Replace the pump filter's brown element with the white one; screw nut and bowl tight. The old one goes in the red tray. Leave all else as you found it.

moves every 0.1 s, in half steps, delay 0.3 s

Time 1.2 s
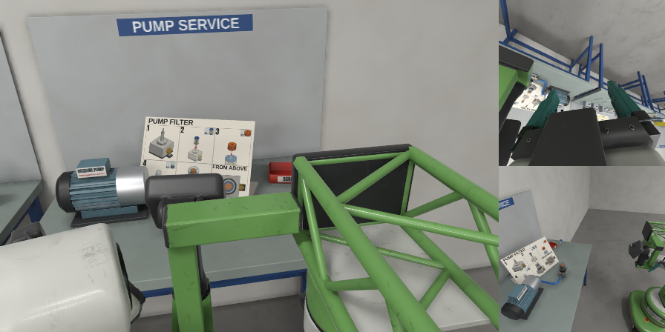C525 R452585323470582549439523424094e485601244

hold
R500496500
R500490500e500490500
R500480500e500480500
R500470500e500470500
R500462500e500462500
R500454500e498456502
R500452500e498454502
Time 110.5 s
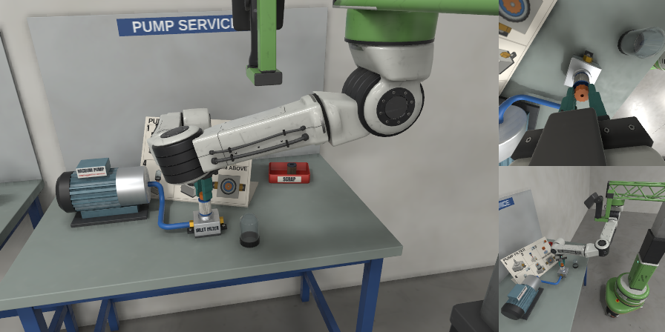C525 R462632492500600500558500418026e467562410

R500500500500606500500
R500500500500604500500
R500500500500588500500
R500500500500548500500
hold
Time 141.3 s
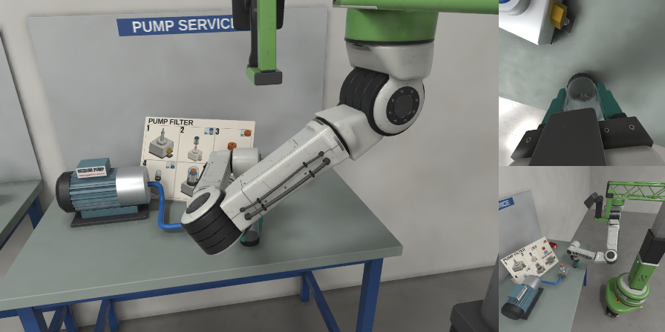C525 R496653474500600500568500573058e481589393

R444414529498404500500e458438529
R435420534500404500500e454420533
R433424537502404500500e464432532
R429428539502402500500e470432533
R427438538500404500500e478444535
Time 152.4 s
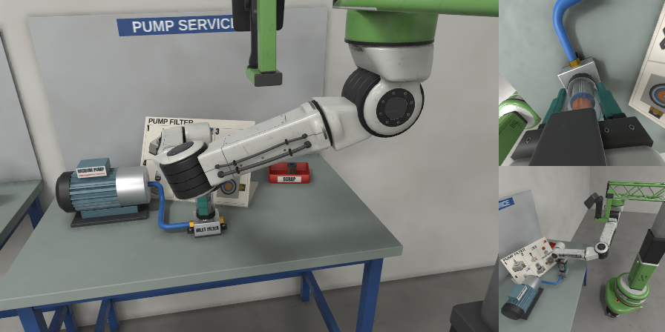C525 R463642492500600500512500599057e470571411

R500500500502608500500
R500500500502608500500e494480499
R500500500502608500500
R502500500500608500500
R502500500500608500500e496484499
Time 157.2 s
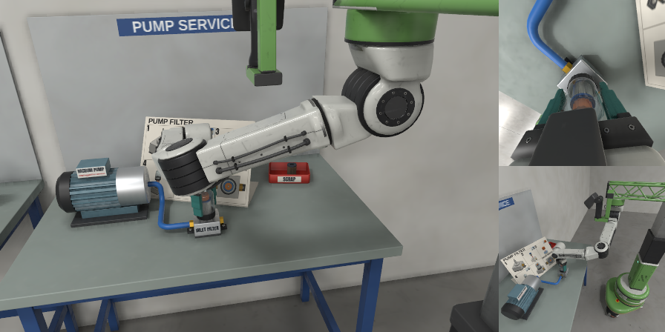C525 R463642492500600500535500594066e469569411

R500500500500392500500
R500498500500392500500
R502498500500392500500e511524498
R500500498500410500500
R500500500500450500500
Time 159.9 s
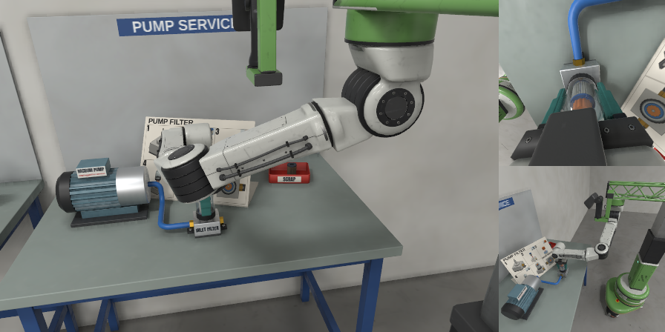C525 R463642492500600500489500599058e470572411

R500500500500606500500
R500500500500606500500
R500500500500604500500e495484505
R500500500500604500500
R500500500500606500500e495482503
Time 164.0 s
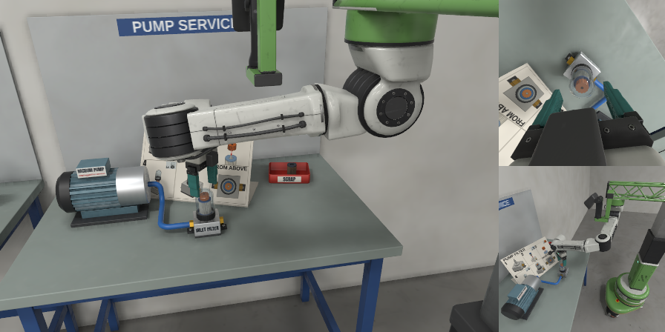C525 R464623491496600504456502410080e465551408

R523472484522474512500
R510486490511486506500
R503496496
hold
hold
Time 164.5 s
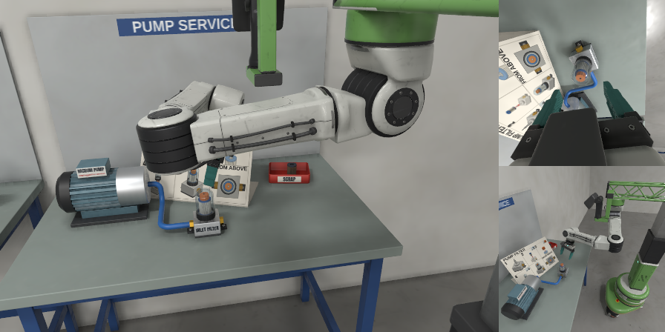C525 R471609485473593524490522403080e467549391

hold
hold
hold
hold
hold
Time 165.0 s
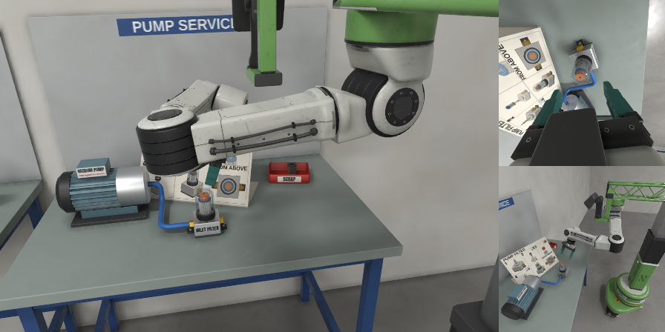C525 R471609485472593524492523403080e467549391

hold
hold
hold
hold
hold
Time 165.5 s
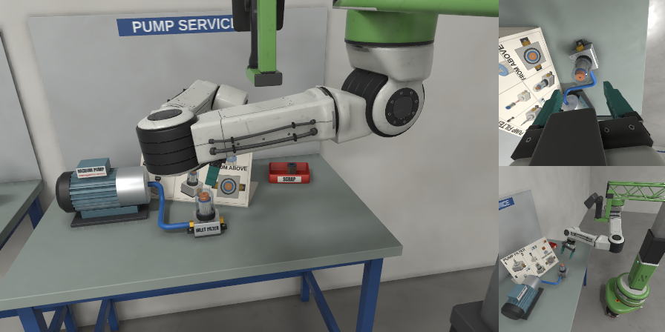C525 R471609485472593524491523403080e467549391

done
